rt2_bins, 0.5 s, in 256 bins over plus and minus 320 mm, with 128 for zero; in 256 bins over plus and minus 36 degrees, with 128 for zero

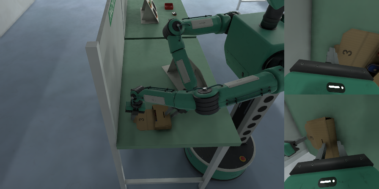R 533 72 37, 58 -7 -81, -80 11 -58, 38. L 757 42 24, 20 -1 -98, -97 13 -20, 0. Base. Camera 833 777 980, -13 -69 -72, -98 20 -1

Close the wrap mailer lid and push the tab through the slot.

0 128 128 128 128 128 128 169 129 128 123 127 127 128 255 128 128 128
